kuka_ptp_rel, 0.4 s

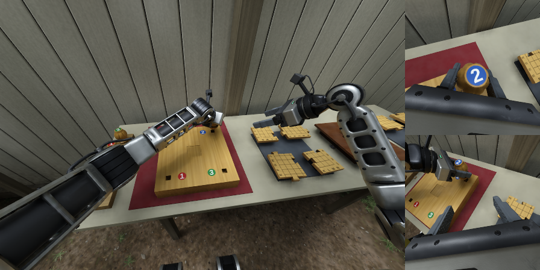R joints 22 44 1 112 -108 82 -19, 493 -269 977, 55 50 -67, 67 -74 0, 85. L joints 61 -7 -62 54 -150 53 26, 632 -121 878, 62 -36 -70, -51 -86 -1, 51. Torso joints 390. Base. Camera 122 -9 1268, 73 -8 -68, -11 -99 0

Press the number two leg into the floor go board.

R: PTP_REL {A1 0.09, A2 0.03, A3 0.02, A4 -0.02, A5 0.06, A6 0.07, A7 0.03}
L: PTP_REL {A1 0.32, A2 -0.27, A3 -0.79, A4 -0.99, A5 0.49, A6 -0.80, A7 0.22}
L: GRIP(41.4)
